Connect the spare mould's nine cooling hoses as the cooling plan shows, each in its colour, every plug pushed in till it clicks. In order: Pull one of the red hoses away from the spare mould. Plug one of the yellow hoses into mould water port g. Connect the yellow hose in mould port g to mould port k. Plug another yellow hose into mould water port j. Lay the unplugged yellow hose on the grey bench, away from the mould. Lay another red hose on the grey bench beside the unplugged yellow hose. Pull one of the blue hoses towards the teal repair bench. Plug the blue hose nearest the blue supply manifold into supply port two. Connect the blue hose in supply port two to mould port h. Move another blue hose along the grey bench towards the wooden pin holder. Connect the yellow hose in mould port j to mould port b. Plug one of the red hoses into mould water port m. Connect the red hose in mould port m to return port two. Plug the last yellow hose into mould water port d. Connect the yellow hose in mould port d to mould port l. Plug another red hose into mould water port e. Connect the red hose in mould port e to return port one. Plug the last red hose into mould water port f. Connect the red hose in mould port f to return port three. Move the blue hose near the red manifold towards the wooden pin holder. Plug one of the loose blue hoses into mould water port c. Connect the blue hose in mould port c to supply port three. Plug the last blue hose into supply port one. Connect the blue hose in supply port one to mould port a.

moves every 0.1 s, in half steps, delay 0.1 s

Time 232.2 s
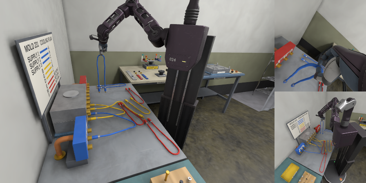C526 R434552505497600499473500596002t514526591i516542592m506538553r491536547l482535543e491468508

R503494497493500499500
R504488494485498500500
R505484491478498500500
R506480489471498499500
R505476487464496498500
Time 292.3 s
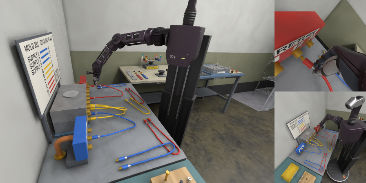C526 R413621522506599491456511589005t513524607i522541605m507542606r492535549l482534545e468525511

R494498496
R497496497
hold
Rl501500501
Rr500500501
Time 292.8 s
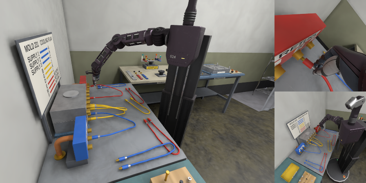C526 R412621522506599491456511589005t513524607i522540605m507542606r492535549l482534545e467525509

R500500496499500503500
R503508492493508514500r500500501l500500501
R502512490487514525500r500500501
R495510489491512519500
R488504488495506509500l500500501
R480500484
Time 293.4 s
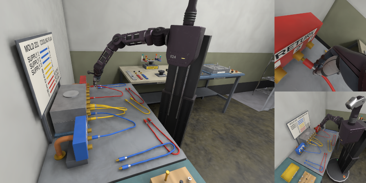C526 R412623521494599486461511591005t512524607i522540605m506541606r492535551l482534546e468525511

R478498483
R476498480
R474500478
R480502482
Rt505522495m499495498
